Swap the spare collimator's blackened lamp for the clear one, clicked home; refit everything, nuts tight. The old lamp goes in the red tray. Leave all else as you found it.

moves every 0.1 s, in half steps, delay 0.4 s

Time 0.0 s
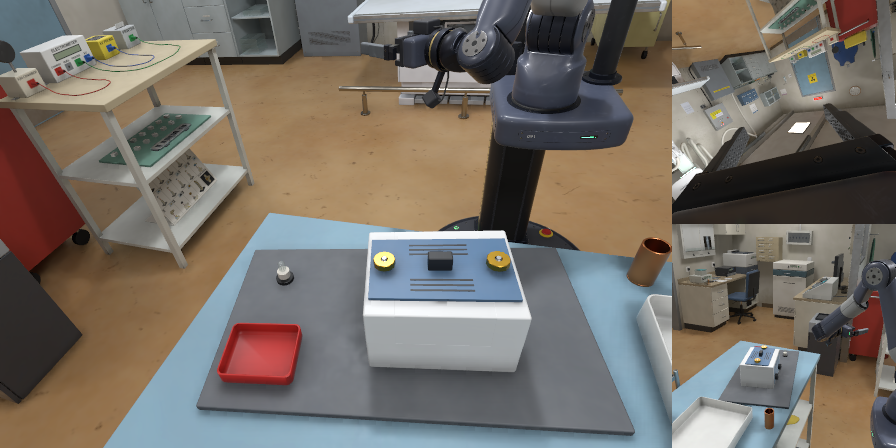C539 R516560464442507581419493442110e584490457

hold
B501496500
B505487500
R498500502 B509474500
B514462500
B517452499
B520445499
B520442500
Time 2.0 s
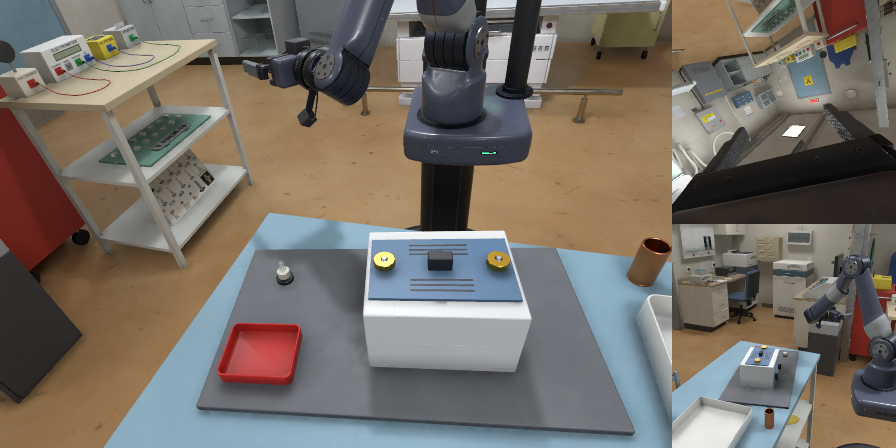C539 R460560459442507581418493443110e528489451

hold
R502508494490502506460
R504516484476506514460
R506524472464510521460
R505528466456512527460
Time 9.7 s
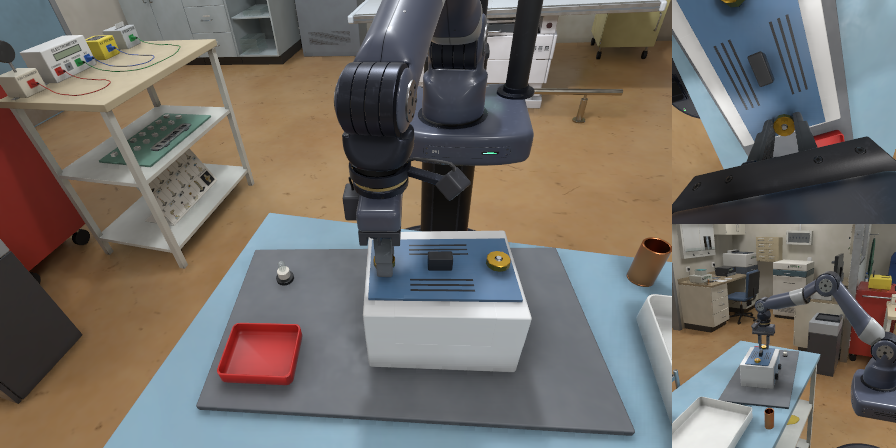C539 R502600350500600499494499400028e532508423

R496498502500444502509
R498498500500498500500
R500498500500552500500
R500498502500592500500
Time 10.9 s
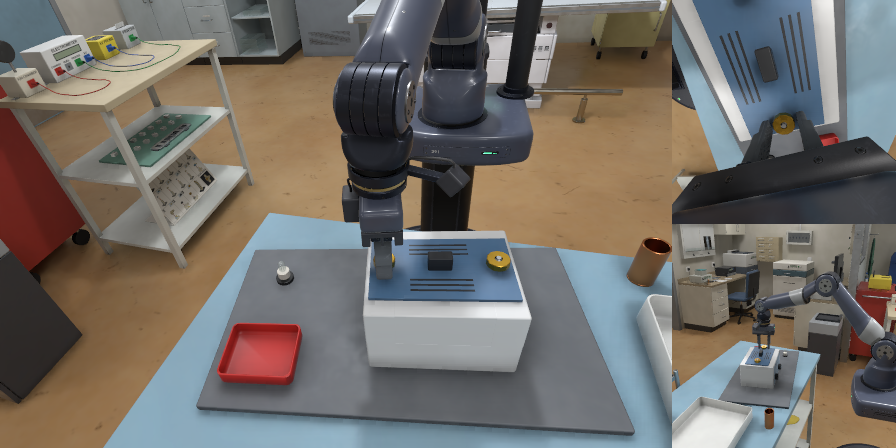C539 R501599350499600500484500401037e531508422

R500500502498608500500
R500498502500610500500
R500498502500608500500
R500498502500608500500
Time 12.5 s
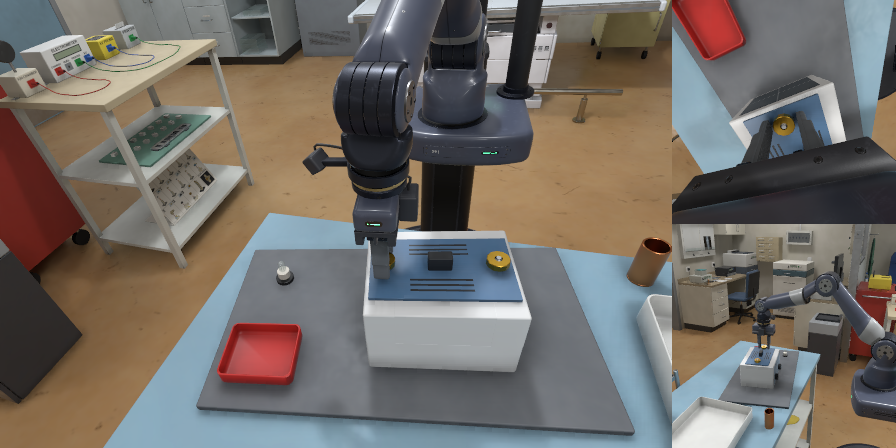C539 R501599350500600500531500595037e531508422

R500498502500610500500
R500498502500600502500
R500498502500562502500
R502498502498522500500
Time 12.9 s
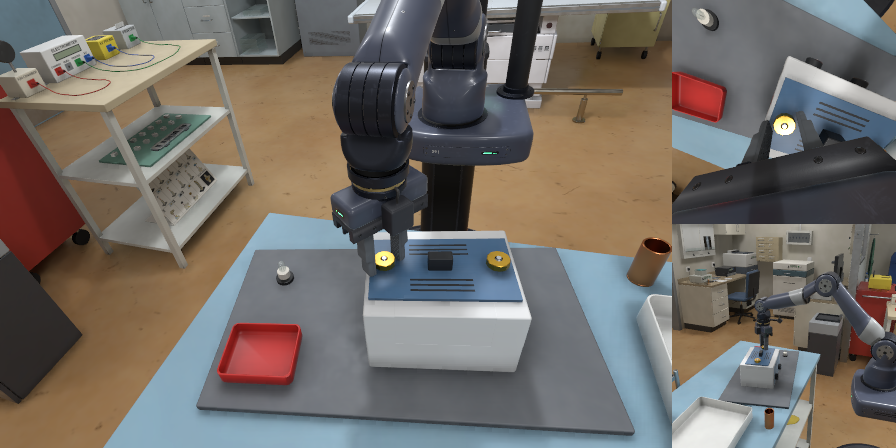C539 R501599350500600500591500542037e531508422

R500498502
hold
R500498502500498500486
R500498502500492500500
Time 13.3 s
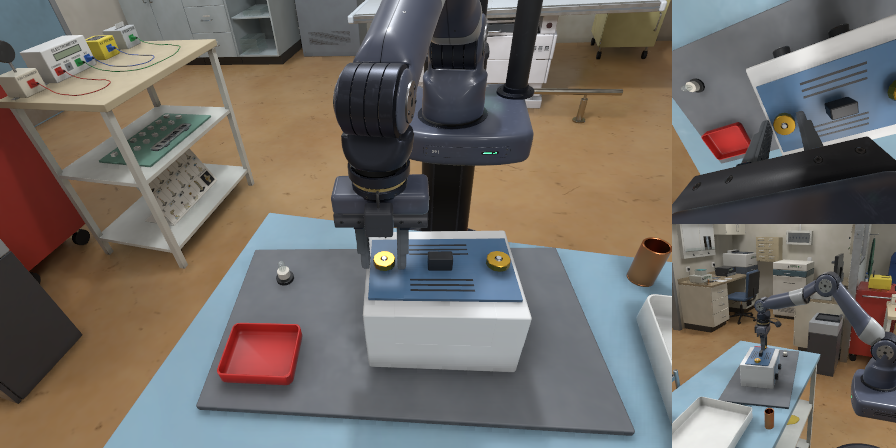C539 R502599350500600500599500485037e531508422

R500498502500478500500
R500498502500444500500
R500498502500410500500
R500498502500394500494
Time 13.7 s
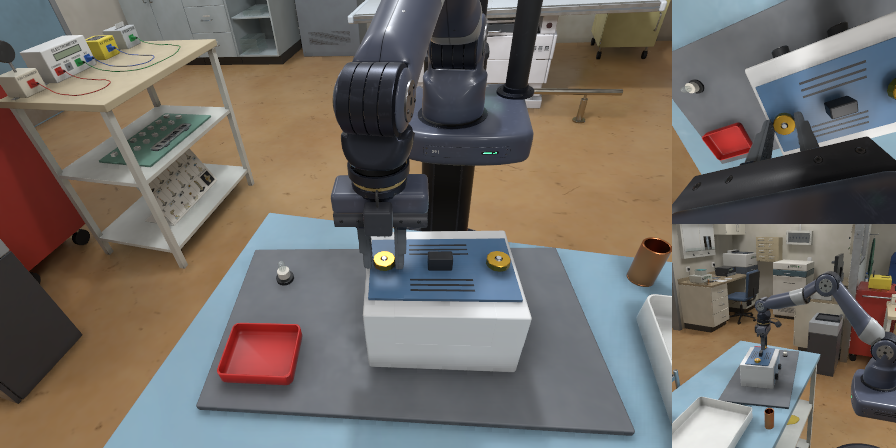C539 R502599350500600499599500485029e531508422

R500498502500392500500
R500498502500392500500
R498498502500392500500
R498498502500390500500
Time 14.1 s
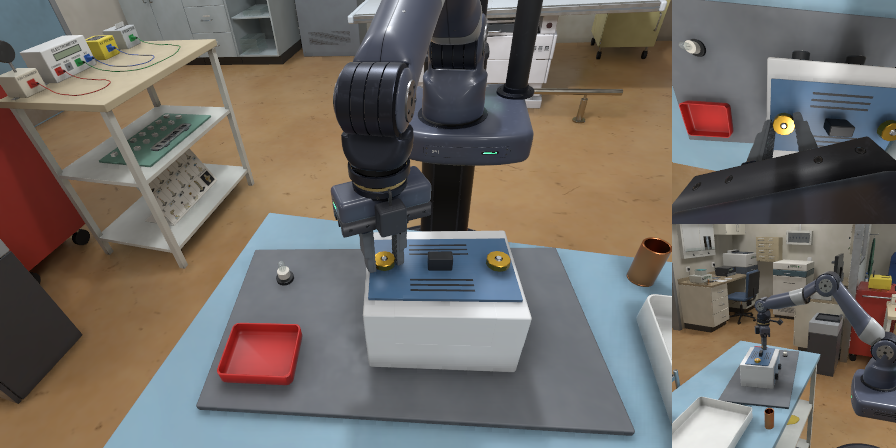C539 R502599350500600500594500535029e531508422

R498498502500390500500
R498498502500390500500
R498498502500390500500
R500498502500392500500
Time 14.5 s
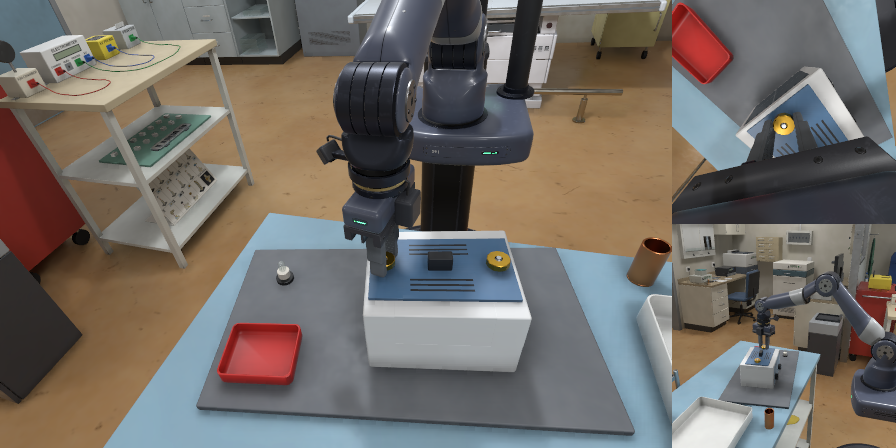C539 R502599350500600500539500592029e531508422

R500498502500390500500
R498498502500390500500
R498498502500390500500
R498498502500392500500
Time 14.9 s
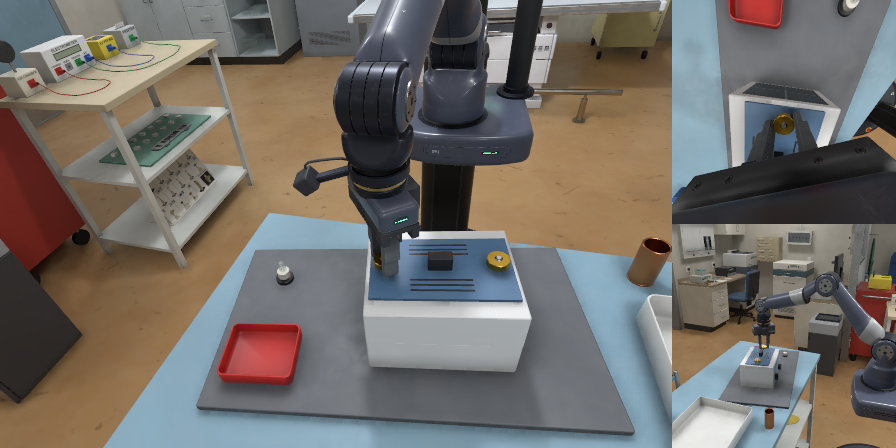C539 R502599350500600500459500591029e531508422

R500498502500390500500
R500498502500390500500
R500498502500392500500
R500498502500390500500
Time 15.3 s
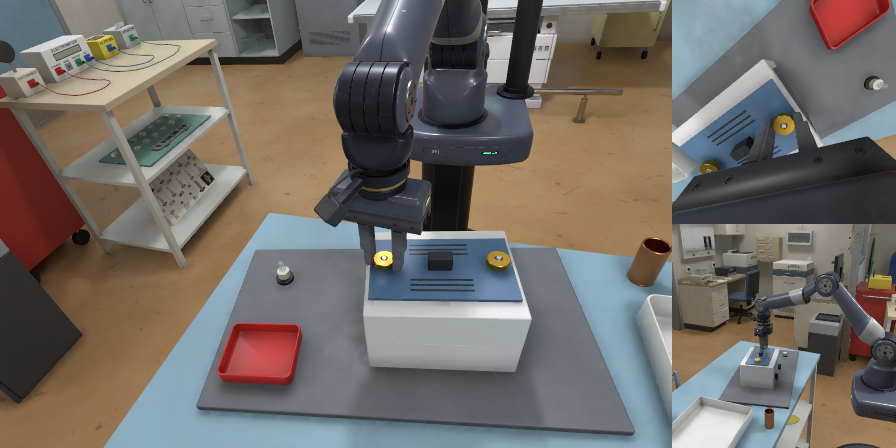C539 R502599350500600500405500532029e531508422

R500498502500390500500
R500498502500390500500
R500498502500392500500
R500498502500392500500
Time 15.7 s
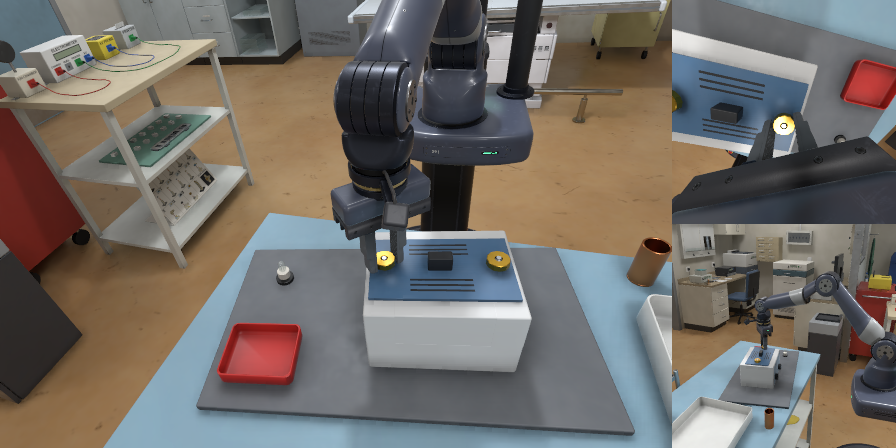C539 R502599350500600500412500452029e532508422

R500498502500392500500
R500498502500392500500
R500498502500390500500
R500498502500392500500
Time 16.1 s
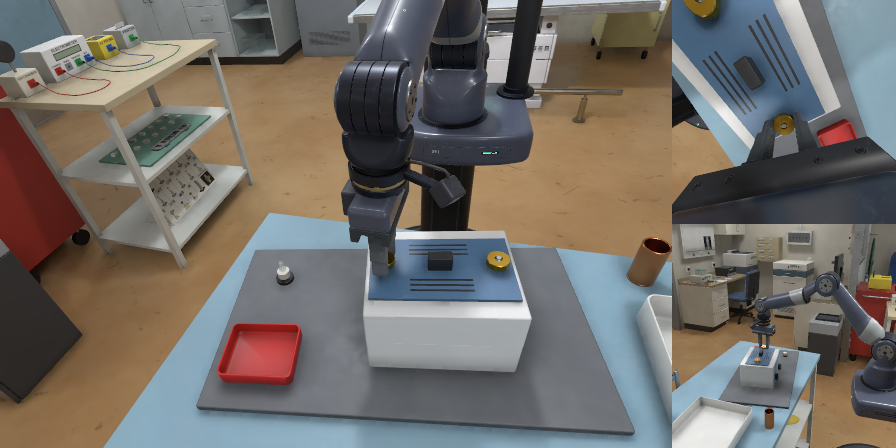C539 R502599350499600500476500403029e532508422

R500498502500400500510
R500498502500444500508
R500498502500498500500
R500498502500552500500
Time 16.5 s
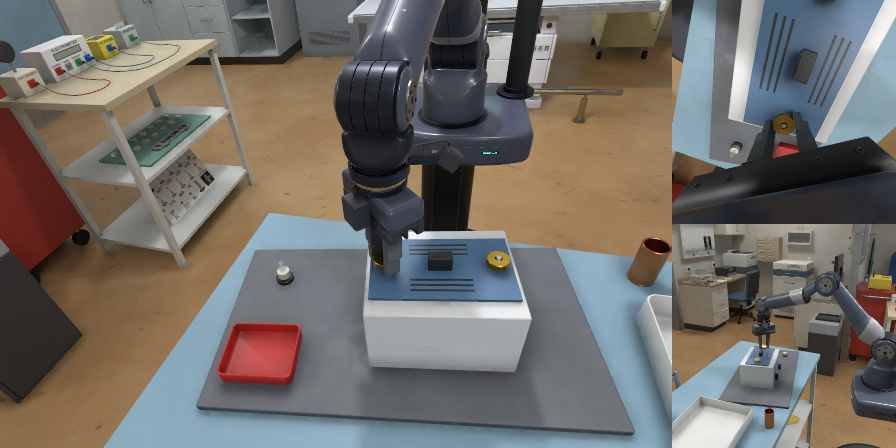C539 R502599350500600499554500416029e532508422

R500498502500590500500
R500498502500606500500
R500500502500610500500
R500500502500610500500
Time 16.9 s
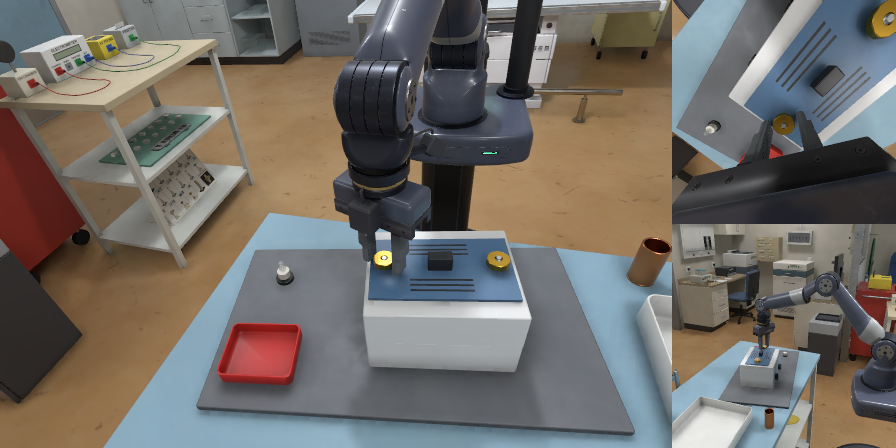C539 R502599350500600500574500433037e532508422

R500498502500610500500
R500498502500610500500
R500498502500608500500
R500498504500610500500
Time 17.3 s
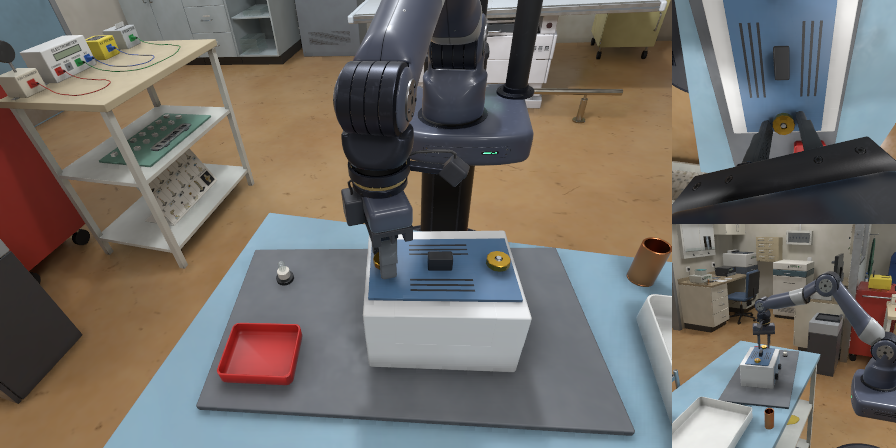C539 R502599350500600500505500400037e532508422

R500498504500608500500
R500498502500608500500
R500498502500608500500
R500498502500610500500
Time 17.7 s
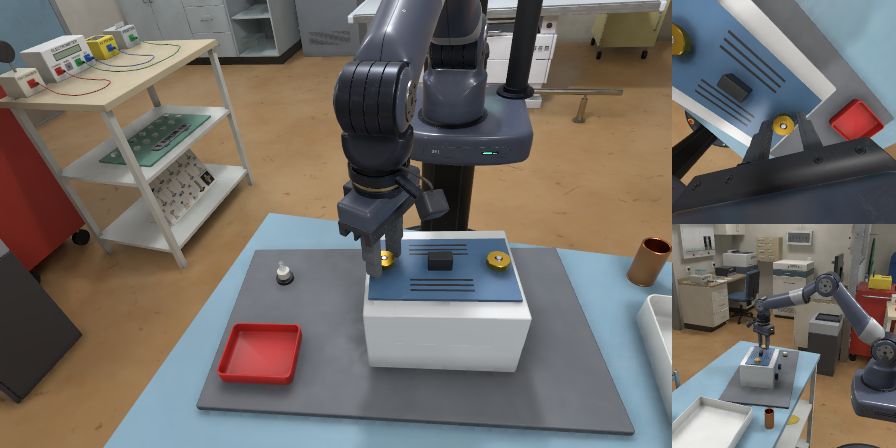C539 R502599350500600500430500429037e532508422

R500498502500610500500
R500498502500608500500
R500500502500608500500
R500498502500608500500
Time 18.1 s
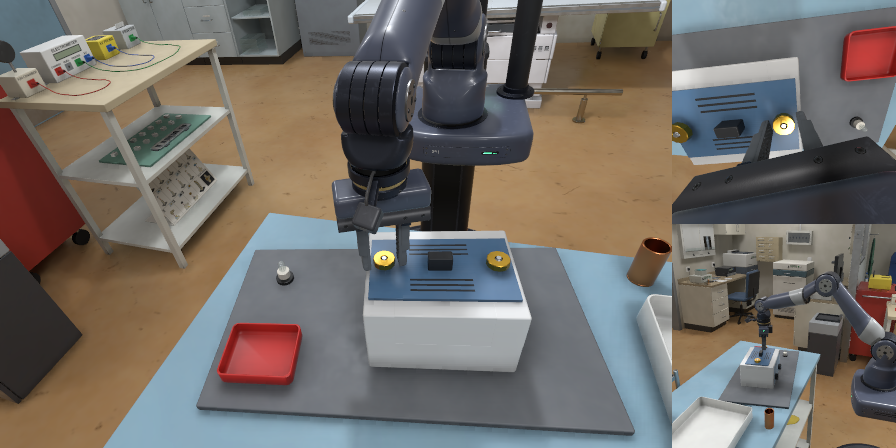C539 R502599350500600500400500503037e531508422

R500498502500608500500
R500498502498610502500
R500498502500608502500
R500498502500608500500
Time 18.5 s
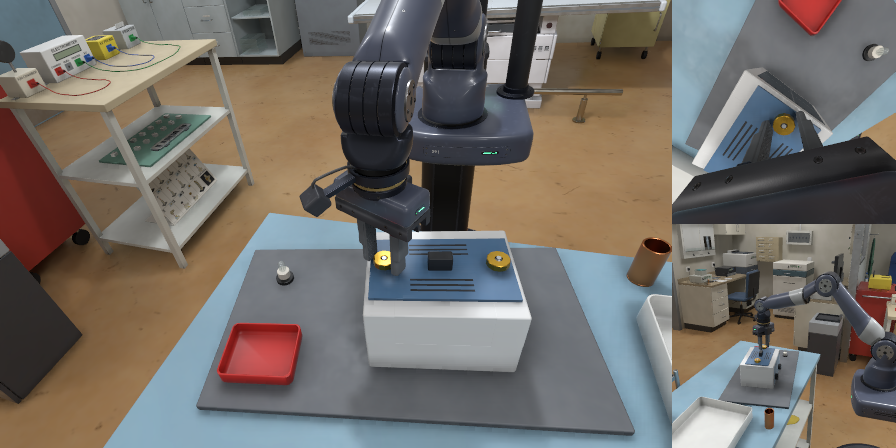C539 R502599350500600500434500575037e531508422

R500500502498610500500
R500498504498608500500
R500496502500608500500
R500498502500610500500
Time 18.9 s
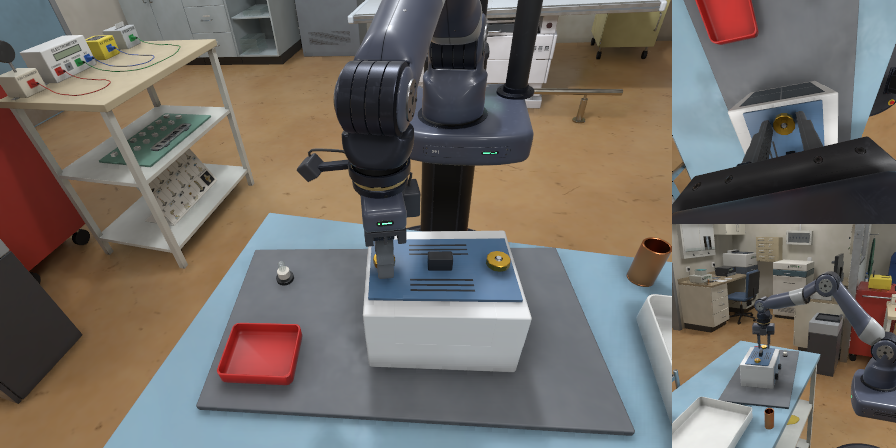C539 R502599350499600500511500599037e532508422

R500500502500610500500
R500498502500610500500
R500498502500604500500
R500498502500562500500
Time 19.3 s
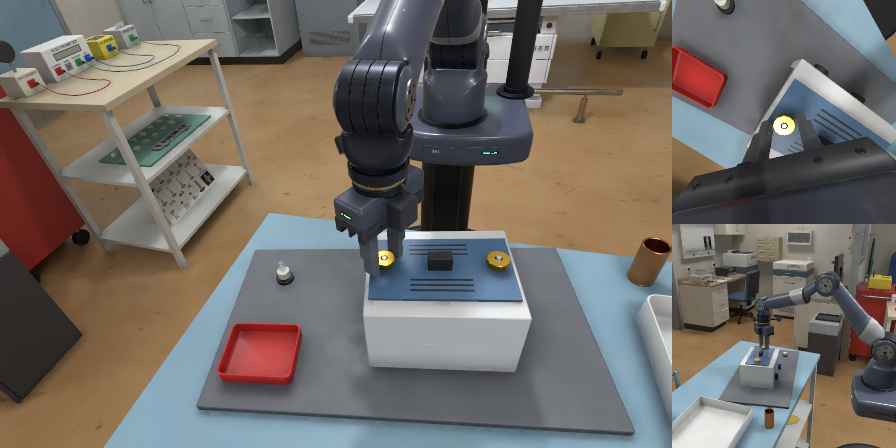C539 R501599350500600500580500560037e532508422

R500498502500522500500
hold
hold
R500498502500490500486
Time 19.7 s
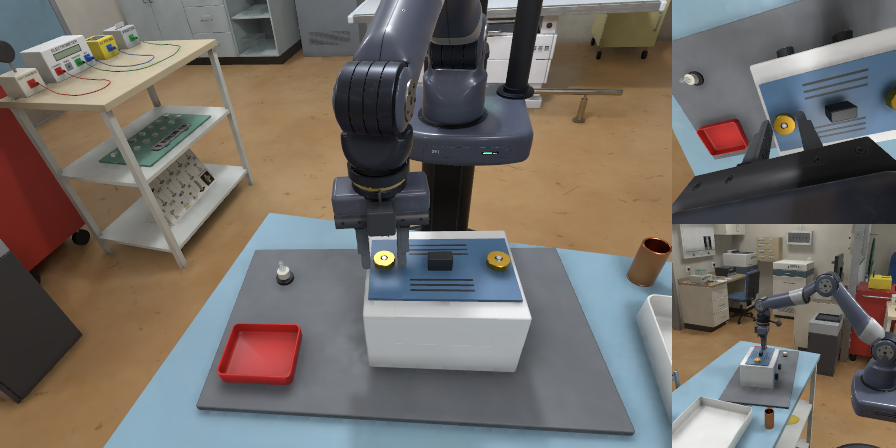C539 R502599350500600500599500488037e531508422

R500498502498476500500
R500500502498444500500
R500498504500410500500
R500498504500392500500
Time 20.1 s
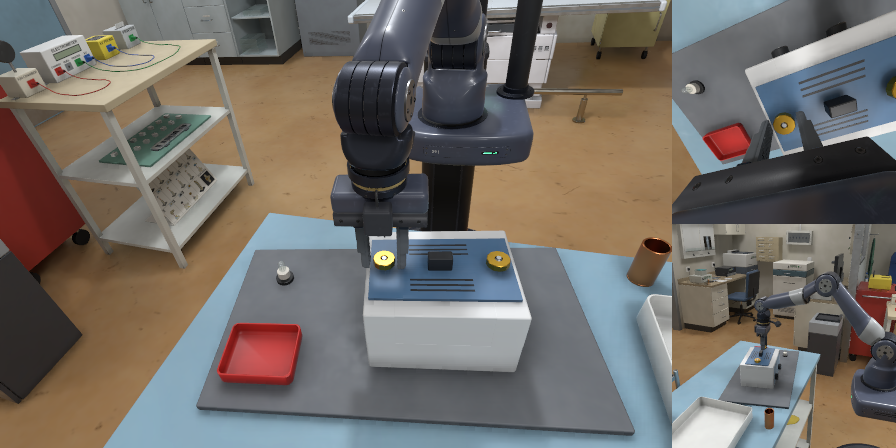C539 R502599350500600500599500485037e531508422

R498498504500392500500
R498498504500392500500
R498498504500392500500
R498498502500390502500
